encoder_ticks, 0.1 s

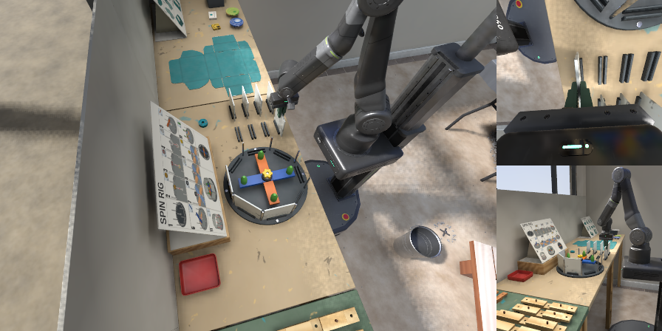R joints 28 30 117 0 34 -114, 316 -212 99, 0 0 -100, 100 -8 0, 4. Torso joints 522. Base. Camera 692 405 917, -17 -45 -88, -95 31 2
2369,2386,3378,2048,2430,753,4,522,0,0,2048

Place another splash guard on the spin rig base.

2370,2369,3373,2048,2452,753,0,522,0,0,2048
